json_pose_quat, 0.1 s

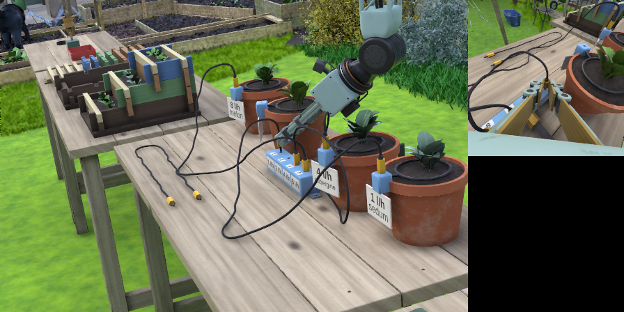R 784 -4 97, 50 -59 -63, -77 -64 0, 14. Base. Camera 1407 1618 686, -27 -90 -34, -94 32 -12
{"arm": {"position": [0.784, -0.004, 0.097], "rotation": [0.181, 0.817, -0.384, 0.390], "gripper": 0.014}, "base": [0.000, 0.000, 0.000]}

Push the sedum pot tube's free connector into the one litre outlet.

{"arm": {"position": [0.784, -0.004, 0.090], "rotation": [0.180, 0.817, -0.384, 0.390], "gripper": 0.000}}
